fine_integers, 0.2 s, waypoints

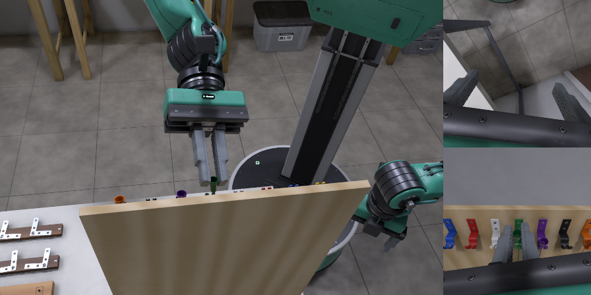R 728 -83 505, 79 55 -26, 60 -78 18, 13. L 464 187 126, 0 0 -100, 0 100 0, 110. Base. Camera 1002 31 923, -59 -23 -77, -44 90 7
72785,-8299,50498,-21254,-8882,-17344,1251,46405,18745,12581,8,-31394,3,11000,0,0,0

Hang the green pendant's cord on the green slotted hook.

72883,-8386,49891,-21248,-8880,-17351,878,46398,18729,12576,8,-31404,1,11000,0,0,-1
